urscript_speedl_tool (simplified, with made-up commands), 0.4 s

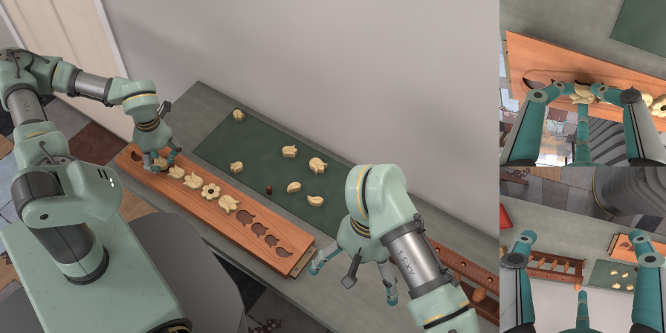R 135 882 410, 0 100 0, -58 0 82, 142, tips 0 -82 147, 71 41 147, -71 41 147. L -307 1084 811, 0 100 0, 99 0 16, 29, tips 0 23 146, 20 -11 146, -19 -11 147. Base. Camera 1134, -6 81 58, 100 7 0

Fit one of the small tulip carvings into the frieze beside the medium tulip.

right: speedl(in_tool([0.000, 0.000, 0.000, 0.00, 0.00, 0.00]), a=5)
right: rq_move(0)
right: set_thumb([0.000, 0.000, 0.000])
right: set_index([0.000, 0.000, 0.000])
right: set_middle([0.000, 0.000, 0.000])
left: speedl(in_tool([-0.001, 0.001, 0.022, 0.00, 0.00, 0.02]), a=5)
left: rq_move(230)
left: set_thumb([0.000, 0.000, 0.000])
left: set_index([0.000, 0.000, 0.000])
left: set_middle([0.000, 0.000, 0.000])
set_base([0.000, 0.000, 0.000])
